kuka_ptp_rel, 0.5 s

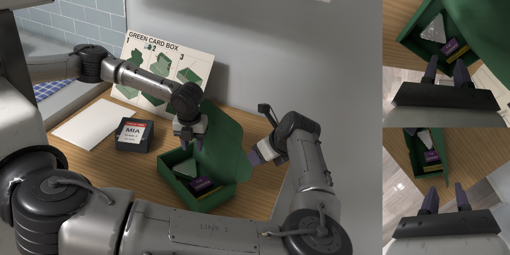R joints 79 53 -83 90 106 -66 -48, 581 -255 228, 9 50 -86, 99 -17 0, 36. L joints 77 11 -88 87 70 -81 106, 537 -51 162, 14 -9 -99, 48 -86 15, 36. Torso joints 436. Base. Camera -54 -564 838, 59 52 -62, 70 -71 7

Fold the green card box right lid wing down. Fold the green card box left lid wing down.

R: PTP_REL {A1 0.00, A2 -0.02, A3 0.00, A4 -0.07, A5 0.01, A6 -0.01, A7 -0.05}
L: PTP_REL {A1 3.54, A2 8.40, A3 0.71, A4 5.42, A5 5.40, A6 6.44, A7 -41.38}
